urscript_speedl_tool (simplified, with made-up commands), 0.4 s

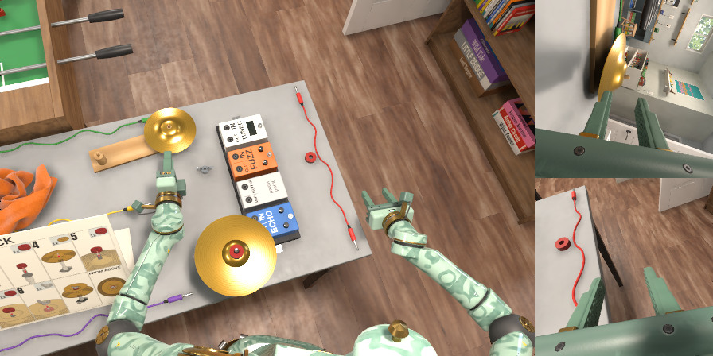R 399 1130 411, -14 57 81, 98 -1 18, 50. L -178 1128 494, -10 21 97, -4 -98 21, 30. Base. Camera 1204, 8 93 37, 100 -8 0

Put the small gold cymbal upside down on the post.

right: speedl(in_tool([0.000, 0.000, 0.000, 0.00, 0.00, 0.00]), a=5)
right: rq_move(140)
left: speedl(in_tool([-0.004, -0.032, 0.091, 0.00, 0.00, 0.00]), a=5)
left: rq_move(112)
set_base([0.000, 0.000, 0.000])
